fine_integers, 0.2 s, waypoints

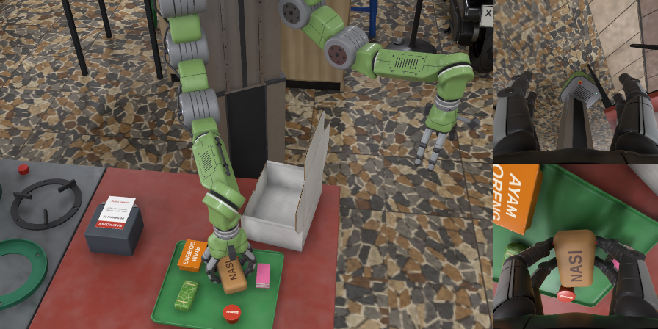R 506 -246 33, 0 0 -100, 8 100 0, 53, tips 18 -36 146, 18 34 146, -18 35 146, -18 -35 147. L 406 386 145, 0 0 -100, 57 -82 0, 126, tips 18 74 147, 18 -74 147, -18 -74 147, -18 74 147. Base. Camera 1348 -449 1179, -70 22 -68, 33 94 -4
50640,-24554,3289,-1197,-31367,69,5338,1843,-3567,14620,1842,3371,14649,-1842,3454,14640,-1842,-3492,14657,40559,38571,14542,29964,9390,74,12610,1842,7400,14657,1842,-7408,14653,-1842,-7408,14653,-1842,7408,14654,0,0,0

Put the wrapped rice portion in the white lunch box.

50959,-23368,7121,-512,-31377,71,3838,1842,-2433,14377,1842,1571,14249,-1842,1625,14246,-1842,-1728,14274,40525,38584,14547,29959,9389,96,12610,1842,7400,14657,1842,-7408,14653,-1842,-7409,14653,-1842,7408,14653,-15,6,1
